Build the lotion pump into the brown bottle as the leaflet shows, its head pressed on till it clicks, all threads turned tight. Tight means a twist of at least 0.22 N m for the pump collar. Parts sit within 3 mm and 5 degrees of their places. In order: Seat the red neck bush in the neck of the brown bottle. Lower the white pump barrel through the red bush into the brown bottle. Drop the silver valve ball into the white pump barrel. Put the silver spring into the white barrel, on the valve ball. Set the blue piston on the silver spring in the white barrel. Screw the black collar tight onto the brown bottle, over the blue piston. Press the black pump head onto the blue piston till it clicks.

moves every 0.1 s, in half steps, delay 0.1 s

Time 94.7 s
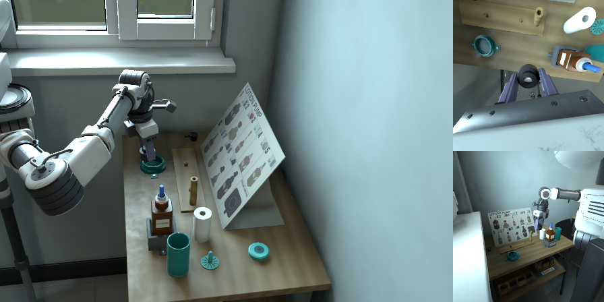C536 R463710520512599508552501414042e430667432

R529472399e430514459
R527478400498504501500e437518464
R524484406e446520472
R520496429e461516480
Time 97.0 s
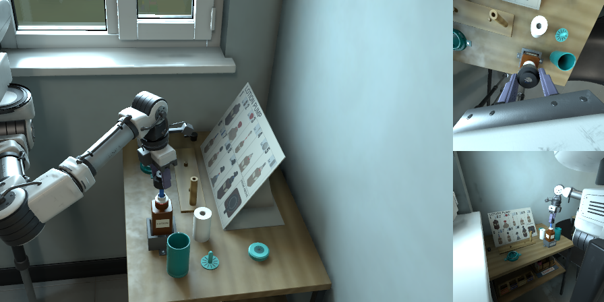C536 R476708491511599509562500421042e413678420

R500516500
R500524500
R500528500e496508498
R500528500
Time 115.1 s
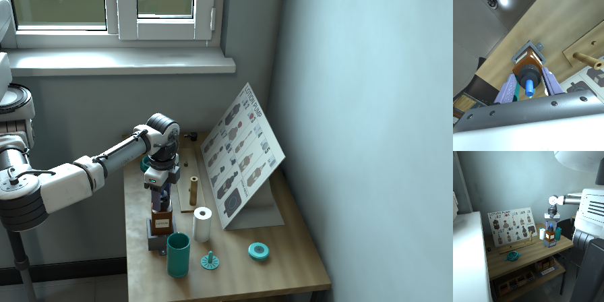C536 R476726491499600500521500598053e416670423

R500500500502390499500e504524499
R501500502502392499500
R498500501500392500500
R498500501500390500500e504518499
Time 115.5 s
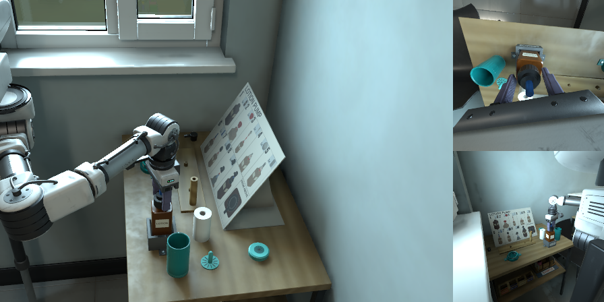C536 R476726491499600500443499582053e417676422

R500500500502390499500
R500500500502390499500
R500502500499390498500e507520502
R500502500499390498500
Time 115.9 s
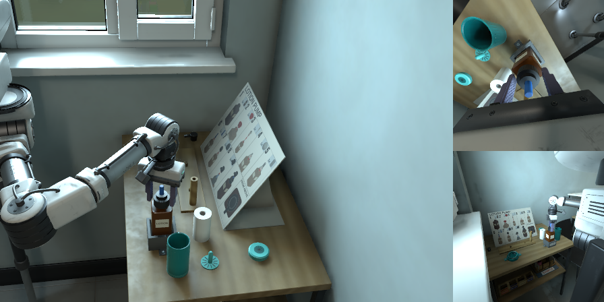C536 R476726491500600500400500503053e419682422

R500500500500390500500e500496500
R500500500500390500500e493476498
R500498500502392499500
R500498500502392499500e499510498
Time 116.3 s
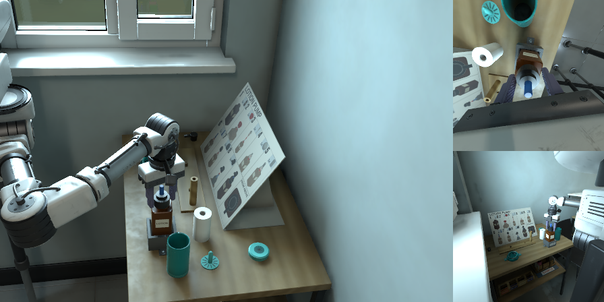C536 R476726491500600500423500436053e419681422

R500500500500390500500
R500502500500414500482
R500502500500458500500
hold
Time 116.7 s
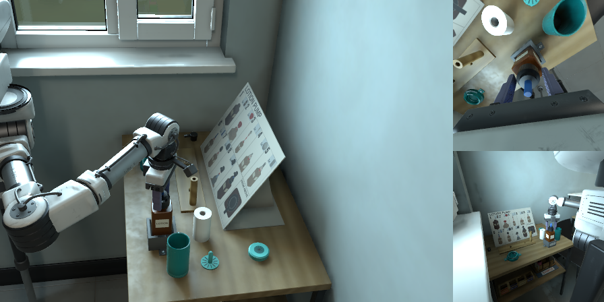C536 R476726491500600500481500402053e419684422

hold
hold
hold
R500500500500526500492e496486498
R500500500500570500500
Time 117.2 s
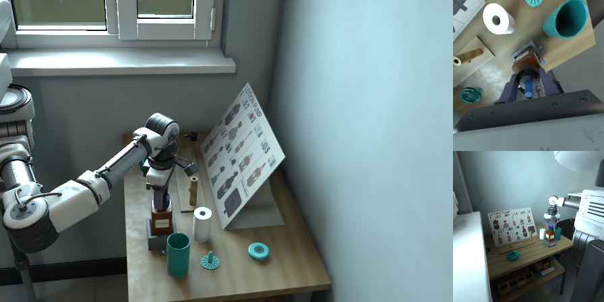C536 R476726491500600500480500402042e419683422

R500500500500602500500
R500500500500612500500e498482501
R500500500498612501500e498472501
R500500500498612501500
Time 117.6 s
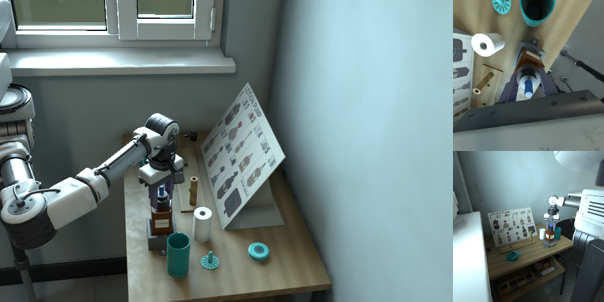C536 R476726491500600500419500441042e418679422

R499500498498614501500e496476501
R499500498498614501500
R499500498498612501500e497474503
R499500498500612503500e494466502
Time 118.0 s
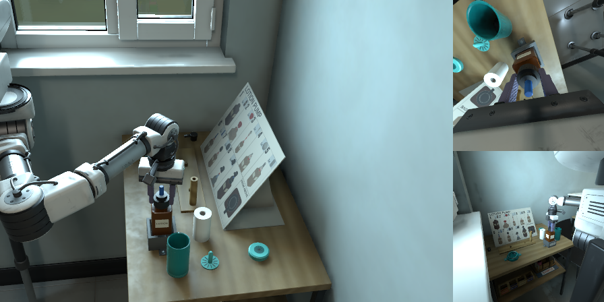C536 R476726491500600500401500512042e417676422

R499500498500614503500
R499500498500614503500
R499500498500612503500e497470505
R499500498498612501500
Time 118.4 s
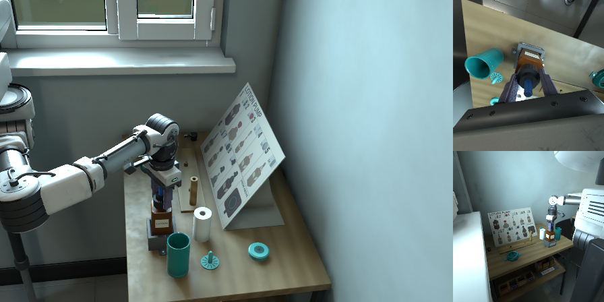C536 R476726491500600500443500582042e416670423

R500500500498612501500e495466507
R500500500498614501500
R499500498498614501500e496468508
R499500498498612501500e494462508
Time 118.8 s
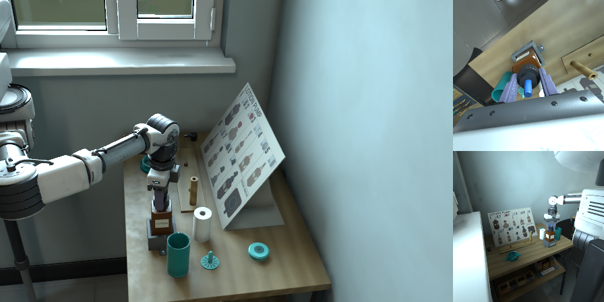C536 R476726491500600500524500597042e415663424

R499500498498612501500e500488503
R499498498498614501500
R499498498498598501500
R499500498498570501500
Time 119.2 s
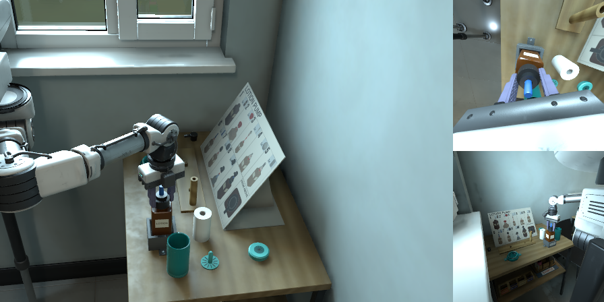C536 R476726491500600501588500547042e414660425

R499500498498548501500
R499500498498536501500
R499500498500524503500
hold
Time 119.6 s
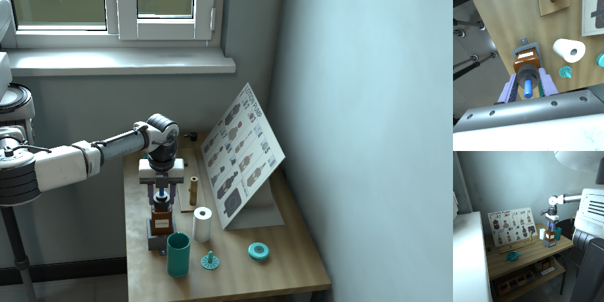C536 R476726491500600500599500510043e414657426

R499500498500506500500
hold
hold
R500500500500502500512
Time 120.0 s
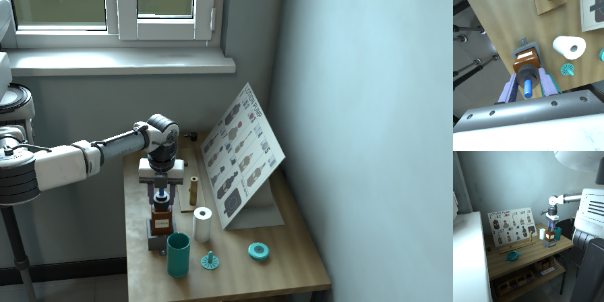C536 R476726491500600500600500505042e414657426

hold
hold
hold
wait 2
R500486500e500504500
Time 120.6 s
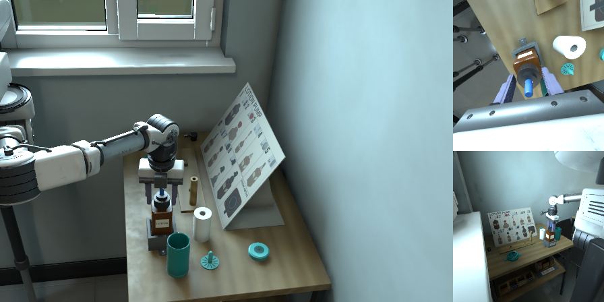C536 R476726491500600500600500505054e414657426

R500464500e499512496
R502440509e507506502
R503420523e510480512
R506426549e536484525
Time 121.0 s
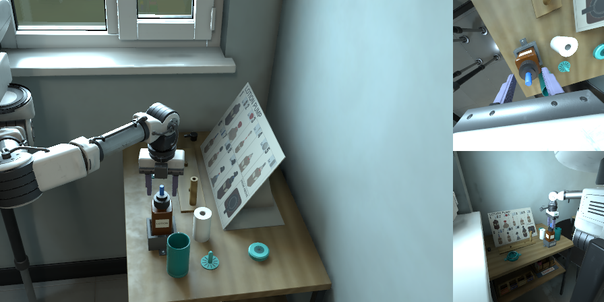C536 R476717492500600500600500505054e414658425

R509452580e566498536
R511480599498498501496e581498548
R512498606500496500500e579490559
R511508602502484499494e572498557
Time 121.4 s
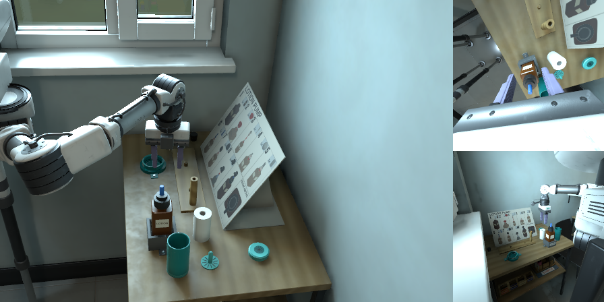C536 R478708513500600500600500506054e430655436

R510514595503464497500e566508552
R512518584505448493500e555520542
R509516570505438491500e545524536
R507514559504434492500e537526529
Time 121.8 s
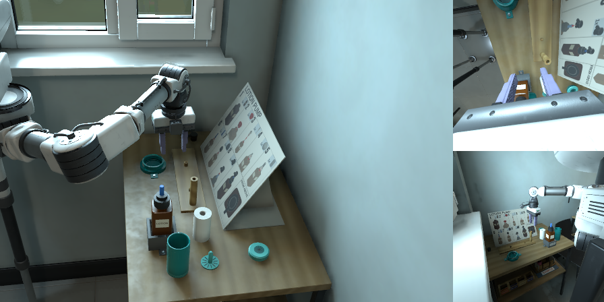C536 R480711531503600503591496541048e443658446

R507514553502434490500e533524527
R509514549501434489497e529526523
R507514546501434489497e526524523
R506512545501434489500e523522522
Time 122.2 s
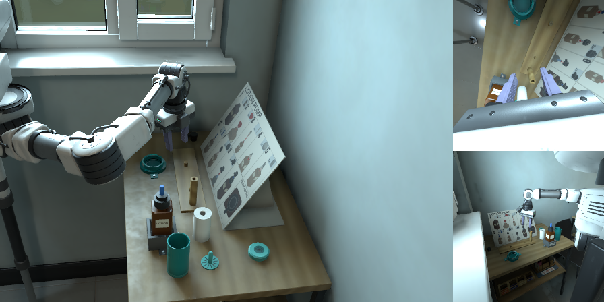C536 R482714541508600506565490576048e448662451

R506512542498434488497e523520525
R506512542497436487500e521518522
R505514540499436486500e518518522
R506514539497434487500e516516520
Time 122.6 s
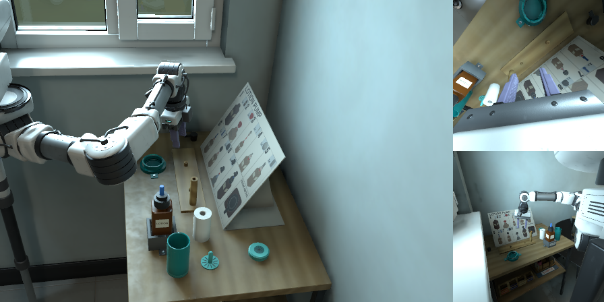C536 R483716551513599510520487597045e453666456

R506512536496434485500e516514523
R505512537495436484500e516514523
R505512537495436484500e514512520
R506512536495436484500e512508521
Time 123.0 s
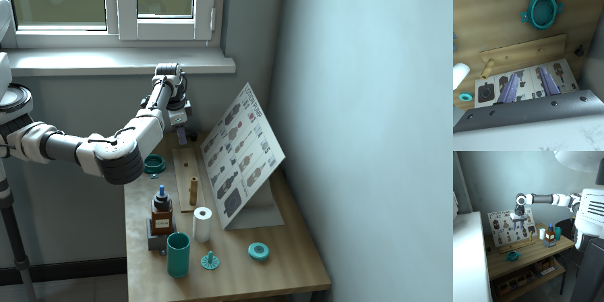C536 R484719559518597514470492595045e457670461

R505512535492436484500
R505512535490436482500
R505512535492436481500
R505512535492438481500e509504521
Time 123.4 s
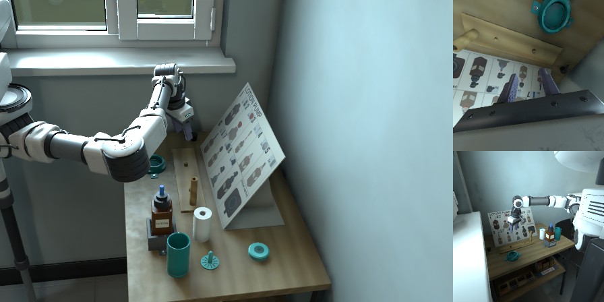C536 R485722567522596518429503570045e460672466

R505514535489438480500e509500521
R505514535488438479500e509498524
R505512535488438479500
R507512533488438479500
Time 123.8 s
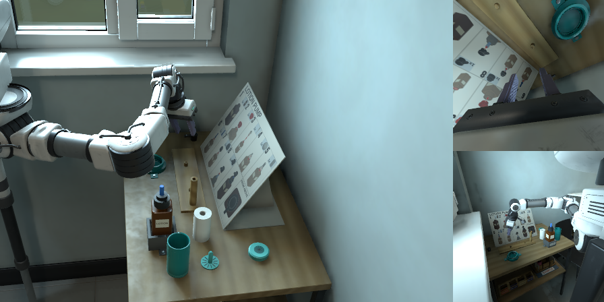C536 R486725575528593522405522523045e462673472

R505514535487438477500
R505514535484438477500e507492525
R504514536484440477500e507492525
R505512535485440476500e506496523
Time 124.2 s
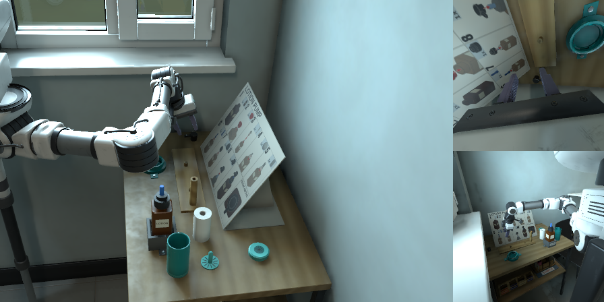C536 R488728583532591526411538476045e464672477

R505514535484440477500e506496523
R505514535483440476500e506492526
R506516536483442473500e506492529
R506516536481442474500e506492529
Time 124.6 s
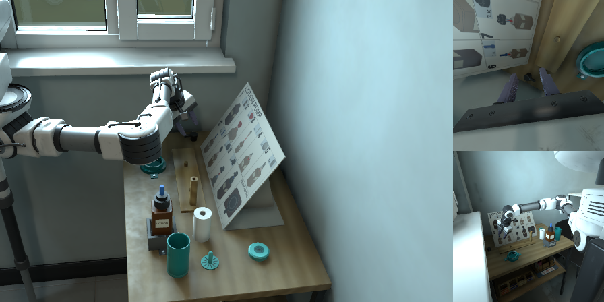C536 R488731590536589530435546440045e465671481

R505516537480442472500e505492532
R505518537480442472500e505494532
R505518537480444472500e504492533
R505518540479444471500e503490539
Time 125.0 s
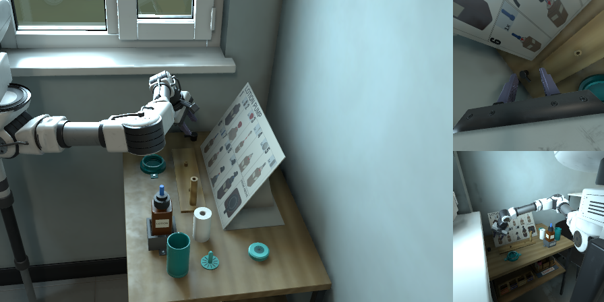C536 R490735599540585534483543411045e467669490

R506520542477444469500e503492542
R507522543477446469500e503492542
R506524545476446471500
R507526546476446471500
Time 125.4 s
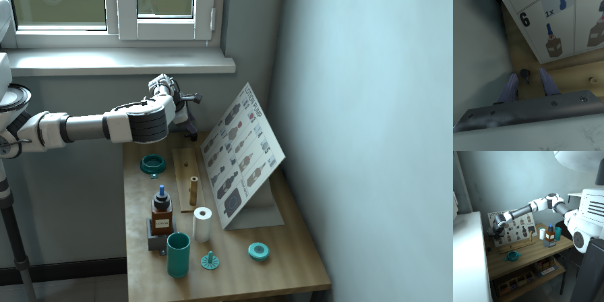C536 R491740608544582537524528407045e467668497

R505532547476448471500
R505532540481458474500
R503526529486470480500
R503518516491482489500
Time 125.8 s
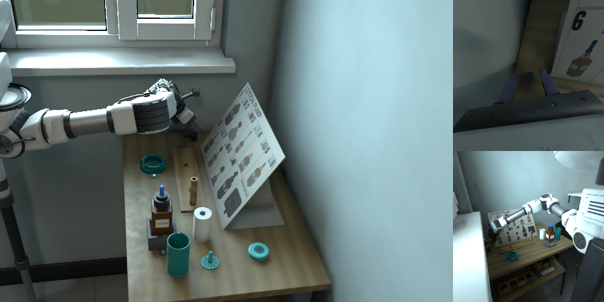C536 R492746617547579540559506419045e467668508

R501510507495492494500
R500506503499496498500
R500502500500498500500
hold
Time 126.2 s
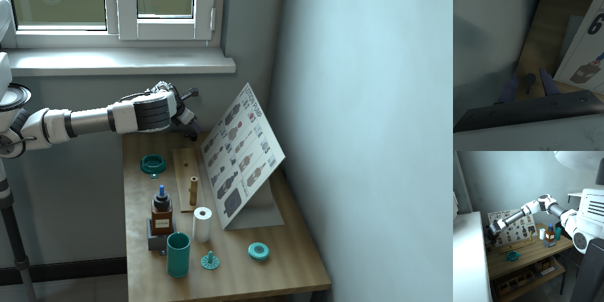C536 R492748619548578540564501423045e467669511

hold
hold
R498516501e501506507
R497532503e502514512
R497536503
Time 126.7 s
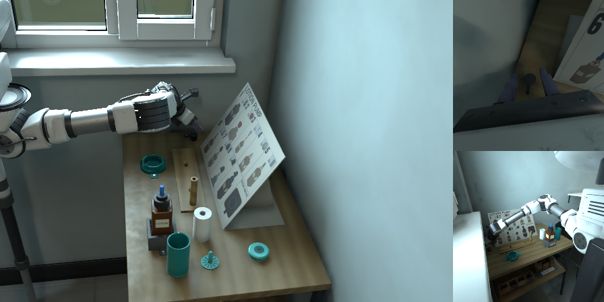C536 R492751619548578540564500423045e467671511

R497532500499500498500
R499526498
R500524500
R500516500
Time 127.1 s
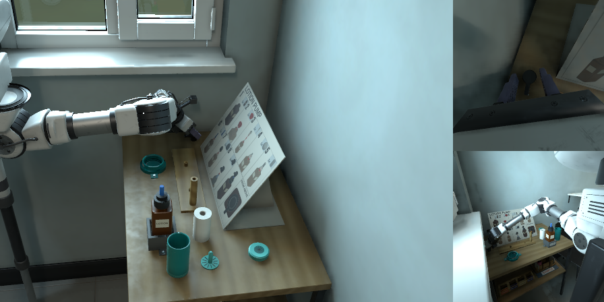C536 R492757619549578540564500423045e468674513

hold
hold
R500500500500500500470
hold
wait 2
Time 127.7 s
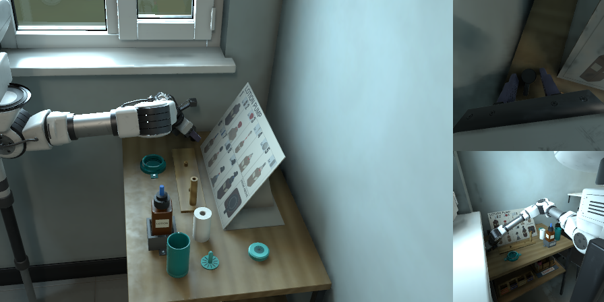C536 R492759619549578540564500423045e468675513

hold
hold
hold
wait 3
R502474499
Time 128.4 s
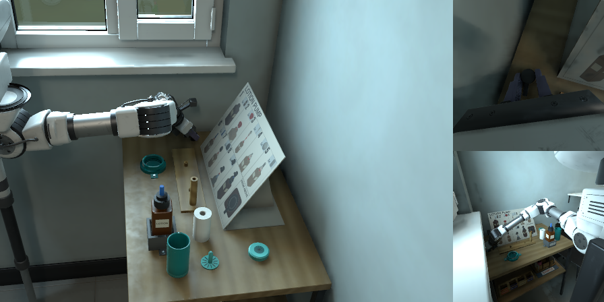C536 R492759619549578540564500423027e468675513

R499448493
R496436464500502500500
R491436432e490440434
R490440412501504502500e486444413
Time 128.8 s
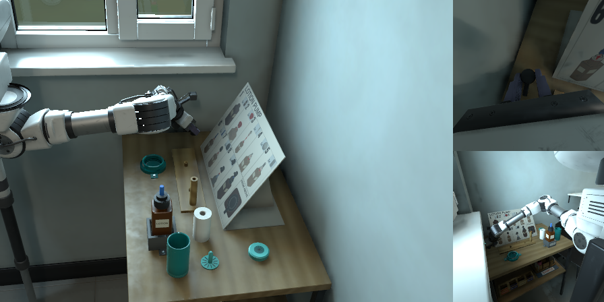C536 R491750616549578540563500423027e467669508

R487446405e486474398
R487452402498504501500e483488390
R487454399498506501500e478504391
R487454399500506500500e468496392
